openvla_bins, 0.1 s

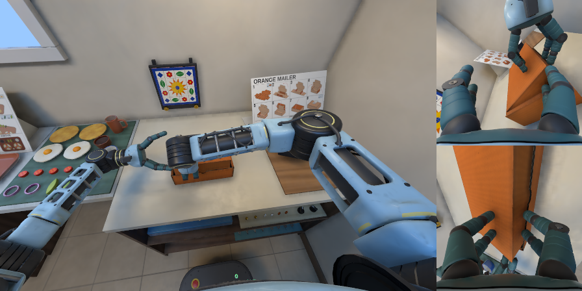R -106 73 579, -7 25 97, 14 96 -24, 44, tips 19 -31 131, 19 30 132, -19 30 131, -19 -32 132. L -197 20 568, 97 -16 18, 14 98 11, 112, tips 19 66 131, 19 -66 131, -19 -66 131, -19 68 130. Base. Head -8 48. Camera 585, 0 -67 -74

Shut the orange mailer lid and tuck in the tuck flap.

129 133 129 130 128 128 91 128 128 128 128 128 127 128 128 128 128 128 128 121 126 124 128 128 128 255 128 128 128 128 128 128 128 128 128 128 128 128 128 128 128 128 128
